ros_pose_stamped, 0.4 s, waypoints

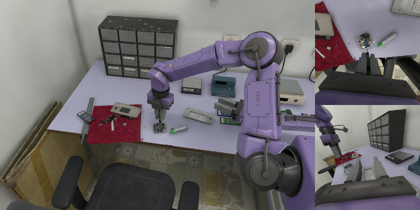R 470 298 119, 37 93 0, 93 -37 0, 36. L 365 542 102, -1 0 -100, -30 -96 0, 13. Camera -282 448 756, 73 12 -67, 16 -99 0
right_pose: {position: {x: 0.4701, y: 0.2981, z: 0.1193}, orientation: {x: -0.586, y: -0.395, z: -0.586, w: 0.396}}
right_gripper: {position: 0.0363}
left_pose: {position: {x: 0.3651, y: 0.5423, z: 0.1022}, orientation: {x: 0.989, y: -0.150, z: -0.003, w: 0.001}}
left_gripper: {position: 0.0126}

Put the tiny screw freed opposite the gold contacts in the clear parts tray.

right_pose: {position: {x: 0.4700, y: 0.2981, z: 0.1193}, orientation: {x: -0.586, y: -0.395, z: -0.586, w: 0.396}}
left_pose: {position: {x: 0.3594, y: 0.5406, z: 0.1012}, orientation: {x: 0.989, y: -0.150, z: -0.002, w: 0.001}}
left_gripper: {position: 0.0001}
